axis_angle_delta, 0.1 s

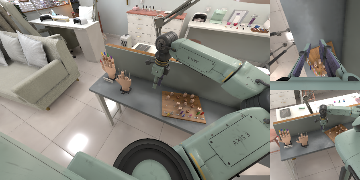R 660 55 148, 1 1 -100, 97 -25 0, 27. Base. Camera 229 28 566, 62 23 -75, 35 -93 0

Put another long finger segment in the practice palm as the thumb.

position: -0.3 -6.3 -2.3; rotation: -0.17 0.13 -0.98 3.1
base: 0.0 0.0 0.0
